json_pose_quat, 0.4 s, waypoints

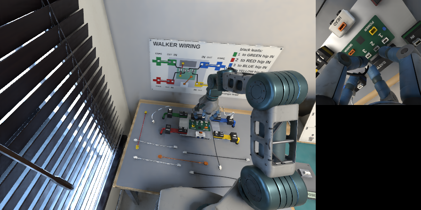R 573 15 123, 0 0 -100, 100 4 0, 2, tips 0 -13 157, 41 0 160, 0 8 155, -41 0 159. Base. Camera 17 178 804, 65 13 -75, 19 -98 0
{"arm": {"position": [0.573, 0.015, 0.123], "rotation": [0.002, 0.691, 0.722, -0.001], "gripper": 0.002, "thumb": [0.000, -0.013, 0.157], "index": [0.041, 0.000, 0.160], "middle": [0.000, 0.008, 0.155], "ring": [-0.041, 0.000, 0.159]}, "base": [0.000, 0.000, 0.000]}

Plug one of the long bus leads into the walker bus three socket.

{"arm": {"position": [0.573, 0.014, 0.104], "rotation": [-0.002, 0.688, 0.725, 0.001], "gripper": 0.000, "thumb": [0.000, 0.008, 0.145], "middle": [0.000, -0.021, 0.133]}}
